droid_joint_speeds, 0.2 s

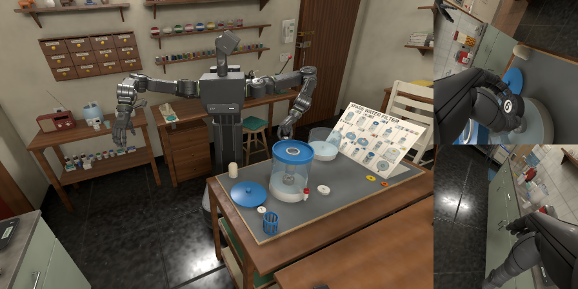R joints 124 57 -117 84 -88 61 -154, 611 -355 1133, 1 0 -100, 100 0 1, 81, tips 13 -10 103, 18 89 104, 3 90 105, -11 90 102, -24 88 86. L joints 68 113 -77 133 115 -44 -68, 338 353 991, 29 11 -95, -34 94 1, 36, tips 13 -14 104, 20 -62 105, 5 -62 105, -8 -35 47, -18 -35 43. Torso joints 720. Base. Camera 1363 163 1570, -84 -15 -52, -13 99 -7

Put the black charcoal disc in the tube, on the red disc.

[0.00, 0.00, 0.00, 0.00, 0.00, 0.00, 0.00, 0.00, 0.000, 0.000, 0.000, 0.000, 0.000, 0.000, 0.000, 0.000, 0.000, 0.000, 0.000, 0.000, 0.000, 0.000, 0.000, -0.06, -0.41, 0.90, -0.10, -0.50, -0.40, 1.55, 0.74, 0.000, 0.000, 0.000, 0.000, 0.000, 0.000, 0.000, 0.000, 0.000, -0.005, -0.004, -0.004, 0.000, 0.000, 0.000, 0.000, 0.000, 0.000, 0.00]
